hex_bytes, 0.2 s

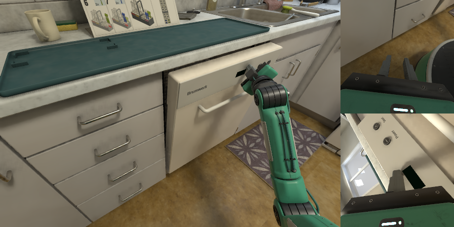R 331 290 615, 7 0 100, -52 86 4, 0. L -435 698 -32, 16 66 73, 98 -1 -21, 31. Base. Head -3 41. Camera 1108, 0 66 75, 100 0 0

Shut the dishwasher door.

75982F8DC800800800FFF800800800800800800B78800800800800800
